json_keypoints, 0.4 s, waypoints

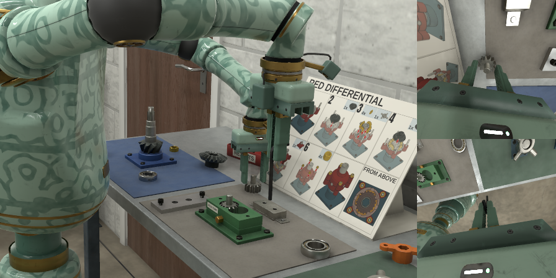R 479 -259 249, 0 1 -100, 54 -84 0, 5. L 472 224 35, 0 0 -100, -95 -31 0, 38. Base. Camera 390 -1222 540, -2 96 -27, 100 3 3
{"right": {"points": [479.1, -259.9, 369.3, 472.4, -248.5, 249.4, 486.2, -270.0, 249.3]}, "left": {"points": [471.7, 224.3, 154.9, 444.0, 214.8, 35.0, 499.3, 233.1, 34.9]}, "base": [0.0, 0.0, 0.000]}

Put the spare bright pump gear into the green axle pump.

{"right": {"points": [479.4, -259.7, 368.9, 474.0, -250.5, 248.9, 485.0, -267.6, 248.8]}, "left": {"points": [471.0, 224.2, 154.5, 461.0, 220.6, 34.5, 480.2, 226.9, 34.4]}, "base": [0.3, 0.0, 0.000]}
